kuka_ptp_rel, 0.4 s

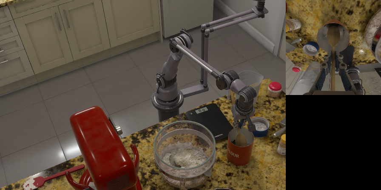R joints -18 24 91 6 101 -156, 441 168 1086, -21 4 -98, -10 -99 -2, 9. Camera 1372 -409 2345, -70 14 -70, 29 95 -9

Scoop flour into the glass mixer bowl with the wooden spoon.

PTP_REL {A1 1.39, A2 7.14, A3 4.09, A4 1.93, A5 5.45, A6 -0.73}
GRIP(0.0)
